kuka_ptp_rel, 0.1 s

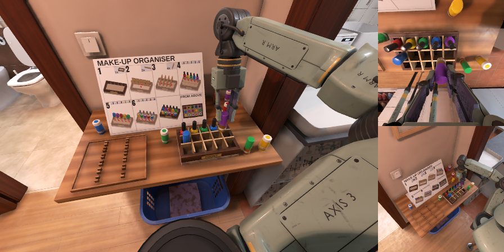R joints 69 119 -78 99 -53 110 27, 617 -110 159, -25 -5 -97, 16 -99 0, 24. Torso joints 543. Base. Camera 238 1 476, 72 1 -70, 1 -100 0

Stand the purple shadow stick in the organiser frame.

PTP_REL {A1 -0.38, A2 0.51, A3 0.17, A4 -0.04, A5 1.41, A6 -0.65, A7 4.54}
GRIP(16.3)
SET_torso({t1 -1.5})
